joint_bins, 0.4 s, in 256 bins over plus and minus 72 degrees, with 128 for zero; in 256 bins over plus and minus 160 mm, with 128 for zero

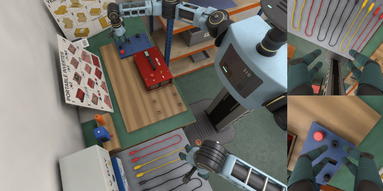R joints 61 68 -54 58 -104 92 -134, 478 -581 67, 0 0 -100, 50 -87 0, 34, tips 18 -25 131, 19 25 131, -19 25 131, -19 -25 131. L joints 110 63 -99 116 -78 94 -12, 419 241 183, 0 0 -100, 43 -90 0, 66, tips 18 41 131, 19 -41 131, -19 -41 131, -19 41 131. Torso joints 681. Base. Camera 578 235 896, -10 -43 -90, -93 36 -6

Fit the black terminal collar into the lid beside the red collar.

125 128 128 128 129 125 128 77 128 128 128 128 128 128 128 128 128 128 128 128 128 128 128 128 128 128 128 151 128 128 128 128 128 128 128 128 128 128 128 128 128 128 128 128
